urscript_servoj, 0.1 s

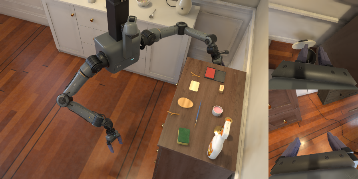R joints -7 57 -23 111 -26 -46 -124, 455 -367 554, 57 -6 -82, 26 -93 25, 94. L joints 9 82 1 88 -63 -26 -69, 511 687 814, 53 34 -78, 54 -84 0, 36. Torso joints 195. Base. Camera 1142 -745 2236, -49 38 -78, 60 80 1
servoj([-0.1166, 1.0032, -0.3936, 1.9420, -0.4497, -0.8113, -2.1628]) # right
rq_move(0) # right
servoj([0.1484, 1.4358, 0.0228, 1.5332, -1.1073, -0.4498, -1.2112]) # left
rq_move(157) # left
set_torso([0.195])
set_base([0.000, 0.000, 0.0000])

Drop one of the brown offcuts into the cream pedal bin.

servoj([-0.1164, 1.0033, -0.3932, 1.9421, -0.4506, -0.8111, -2.1622]) # right
servoj([0.4366, 1.4048, -0.0735, 1.5350, -1.3157, -0.4774, -1.2056]) # left
set_base([0.000, 0.000, 0.0002])
